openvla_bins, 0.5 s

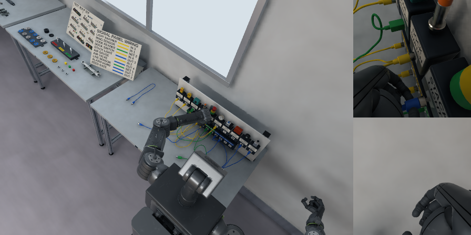R 616 374 1078, -26 -62 75, 96 -12 24, 14, tips 14 21 90, 14 58 92, 5 36 63, -9 34 55, -18 33 50. L 210 38 1575, 60 40 70, 73 9 -68, 2, tips 14 -30 90, 15 -51 91, 6 -38 53, -8 -36 47, -18 -35 43. Base. Camera 1390, 13 -60 -79

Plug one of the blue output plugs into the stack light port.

128 128 128 128 128 128 45 128 128 128 128 128 128 128 128 128 128 128 128 128 128 128 132 125 129 129 126 125 0 129 124 125 129 131 126 128 128 128 128 128 128 128 128 128 128 128 128
